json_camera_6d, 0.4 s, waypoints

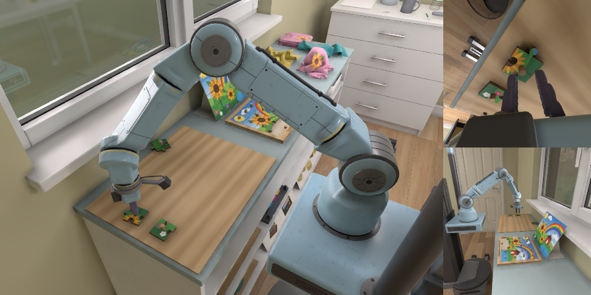R -233 164 832, -1 77 64, -38 -59 71, 26. Base. Camera 1504, 0 -77 -63
{"arm": {"position": [-0.233, 0.164, 0.832], "rotation": [-0.925, 0.237, -0.298, -0.381, -0.589, 0.713], "gripper": 0.026}, "base": [0.000, 0.000, 0.000]}

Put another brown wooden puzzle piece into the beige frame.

{"arm": {"position": [-0.233, 0.177, 0.843], "rotation": [-0.925, 0.237, -0.298, -0.381, -0.589, 0.712], "gripper": 0.026}, "base": [0.000, 0.000, 0.000]}
